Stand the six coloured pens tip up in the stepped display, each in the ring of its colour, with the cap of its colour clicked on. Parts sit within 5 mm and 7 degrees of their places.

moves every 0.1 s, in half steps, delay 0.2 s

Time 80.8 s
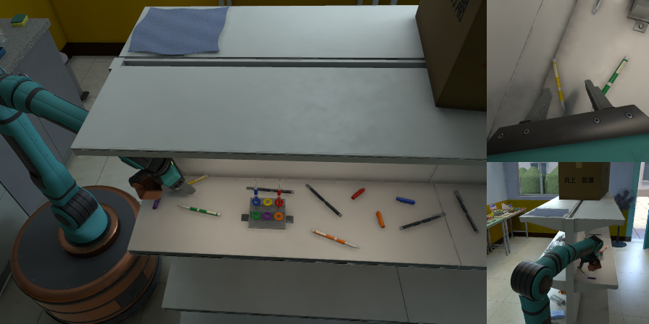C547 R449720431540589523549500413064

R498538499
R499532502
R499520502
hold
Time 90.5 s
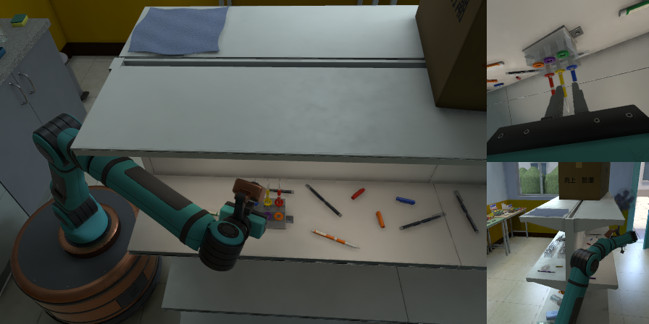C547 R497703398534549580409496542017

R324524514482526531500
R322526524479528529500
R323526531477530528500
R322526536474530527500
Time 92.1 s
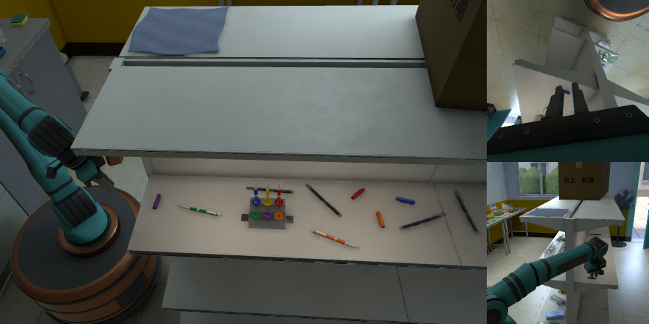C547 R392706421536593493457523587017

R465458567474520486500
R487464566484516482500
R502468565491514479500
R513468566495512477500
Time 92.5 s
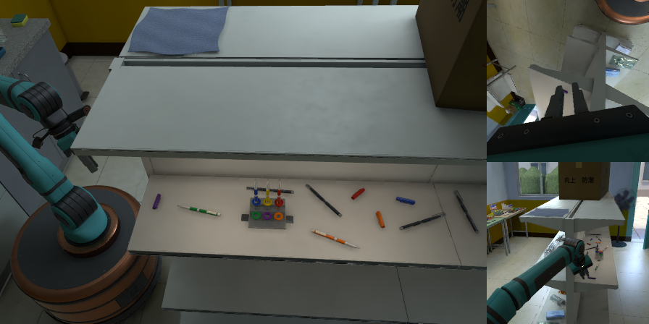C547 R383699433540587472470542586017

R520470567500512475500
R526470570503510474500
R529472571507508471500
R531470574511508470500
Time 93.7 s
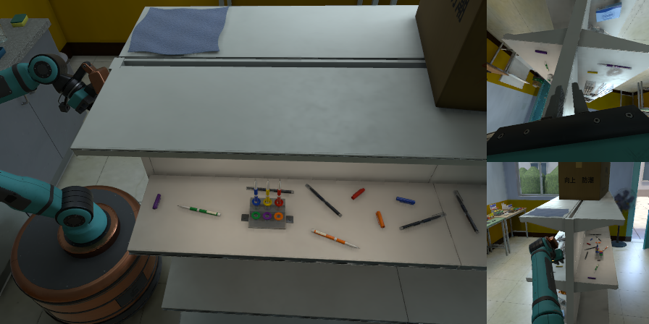C547 R396684470575561474505534594017

R535462620537494453500
R531462624540492454500
R523466610535492462500
R516474585527492471500
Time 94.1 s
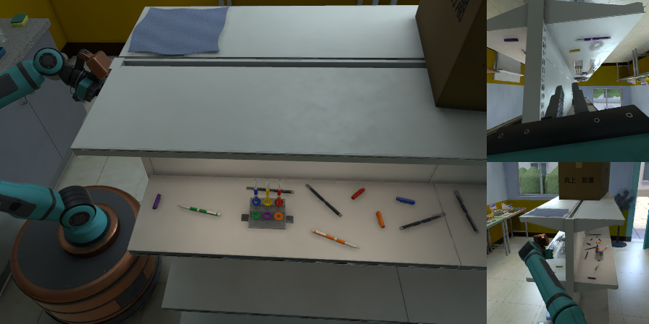C547 R401678487588545485509514599017

R509484553
R504492528509496491500
hold
hold
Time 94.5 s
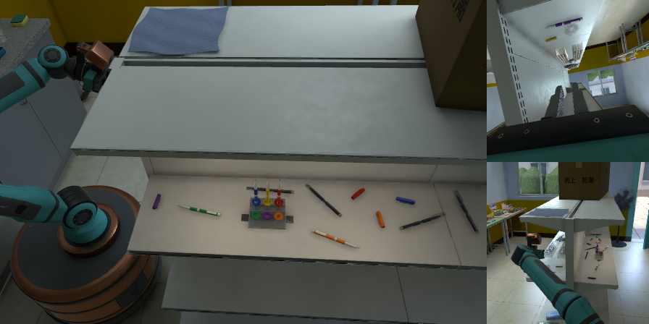C547 R403675498594535493507501600017

hold
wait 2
R500500500
R502502500
hold
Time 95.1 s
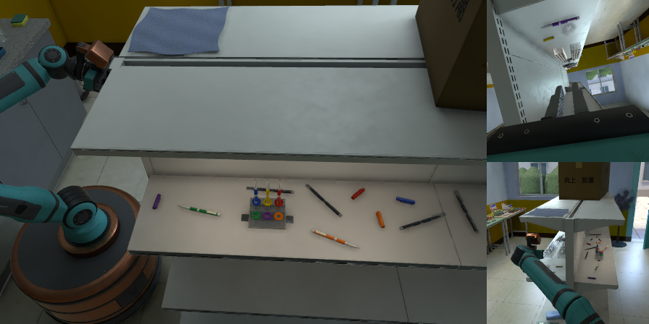C547 R403675498594534494507500600017

hold
hold
R512508497500508504511
R526520492503516508500
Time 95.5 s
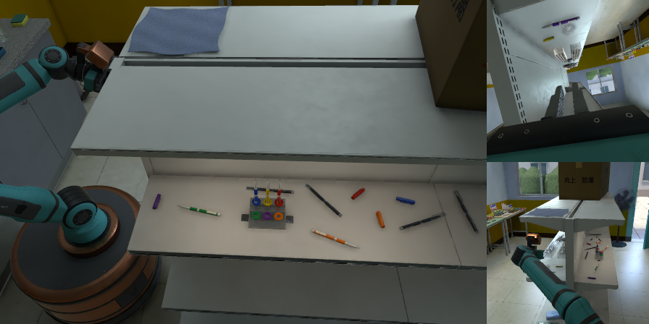C547 R404675498594534494507500600017

R555544482505534516500
R579566470510550523500
R603586459512568529500
R616598451515578532500
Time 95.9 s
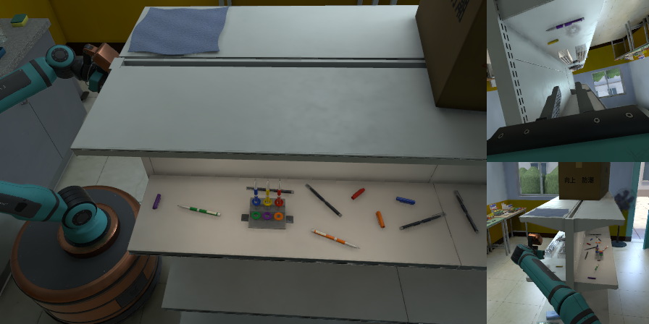C547 R410680496590541482520498598028

R622600448516584531500
R622598445517586530500
R622594444521586529500
R620592444524588529500
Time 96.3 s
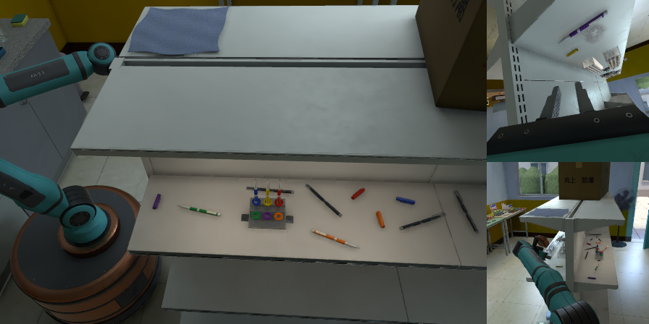C547 R429695488567557453559497581028

R615588444529588528500
R610584447532586527500
R597574454535578520500
R581562462537566516500
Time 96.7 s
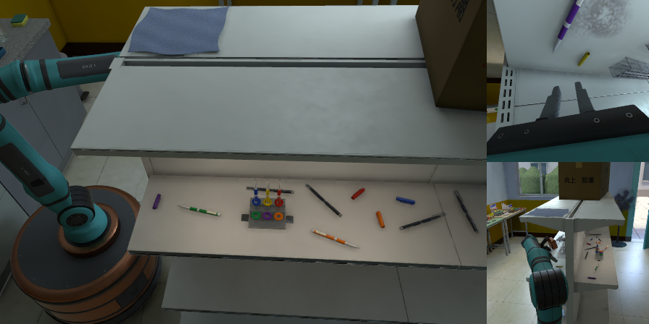C547 R447710479531573439590499545028

R561546473533552510500
R540532482528536505500
R524518490518522501500
R511508495510512499500
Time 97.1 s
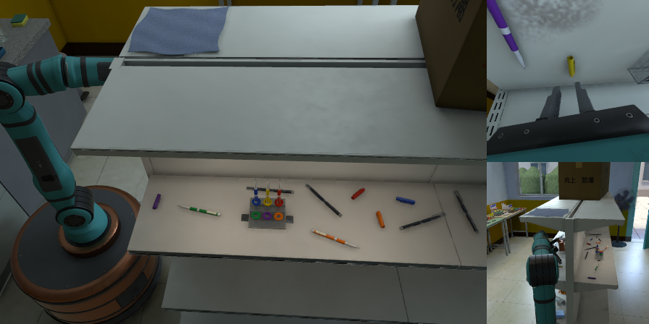C547 R459719474506585448599501514028

R502500498
hold
hold
hold
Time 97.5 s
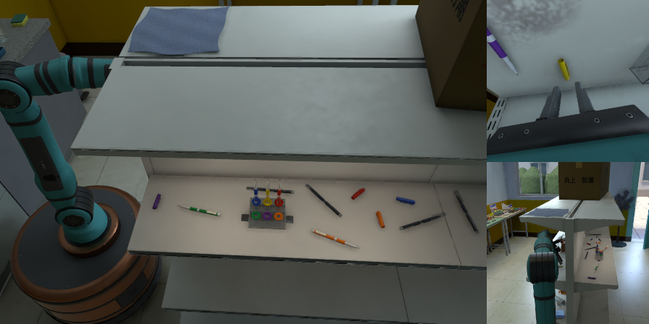C547 R461720474504588452600500508028

hold
hold
R496498498
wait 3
R498498500
R498506500
R498514502
R500528502
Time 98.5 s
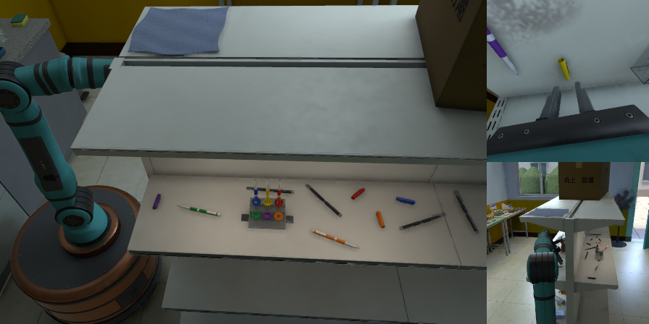C547 R460720473504588452600500509028

R500536502
R500534500
R498524500
R498512500
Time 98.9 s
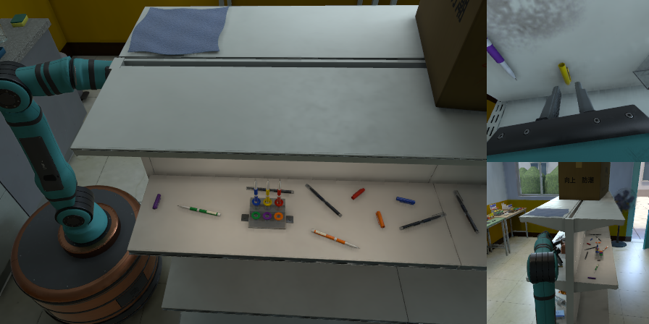C547 R461725474504588452600500509028

hold
R498500500
R498498500500500500472
hold
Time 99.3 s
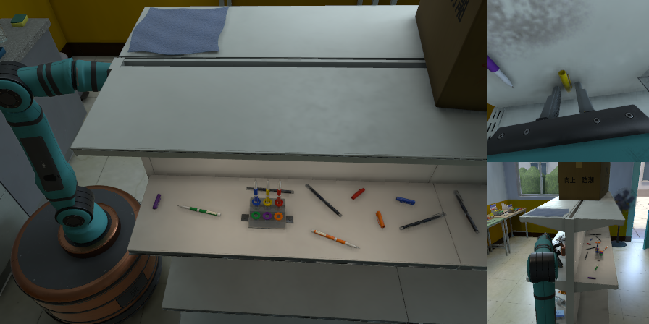C547 R461727474504588452600500509028

hold
hold
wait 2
R498484500
R494472501500498500500
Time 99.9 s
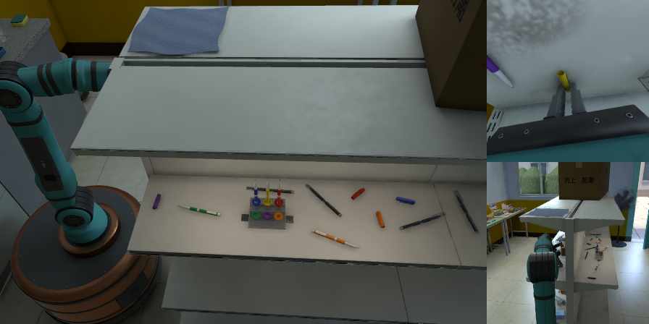C547 R461727474504588452600500509012

R475464510498494502500
R452466522494488503500
R431472532496486504500
R415480539500484502500
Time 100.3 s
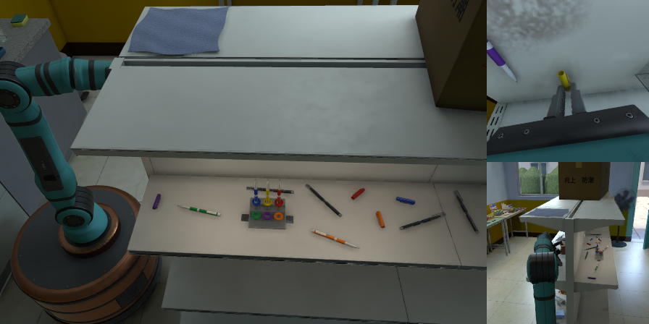C547 R458723475504587451599501511012

R395486548510486501500
R374492557518484501500
R352494565528484501500
R340494568536484503500
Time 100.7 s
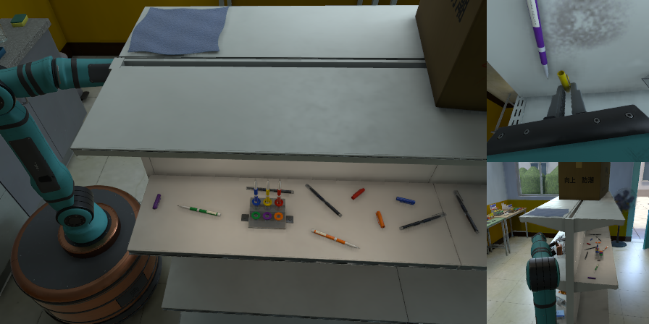C547 R443721482508588454598502519012

R329494566544486504500
R326490560553488503500
R325482548562490502500
R331472531566492502500
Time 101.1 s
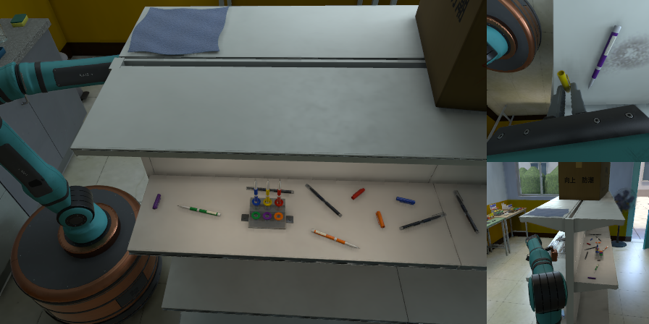C547 R418720493510596473596498527012

R350464505565494501500
R378460481559494497500
R416460461550492494500
R444464449538490491500
